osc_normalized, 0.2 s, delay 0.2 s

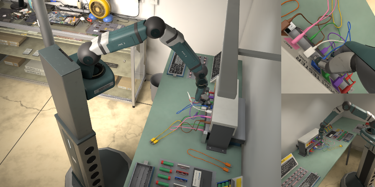R 555 -416 165, 53 -57 -63, -38 50 -78, 0, tips 53 51 114, 20 46 119, 5 40 64. Base. Camera -428 -981 1255, 46 56 -69, 77 -63 0

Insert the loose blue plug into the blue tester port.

[0.000, 0.000, 0.000, 0.000, 0.000, 0.000, 1.00, 0.014, -0.017, 0.001, 0.000, 0.000, 0.000, 0.000, 0.000, 0.000, 0.000, 0.000, 0.001]
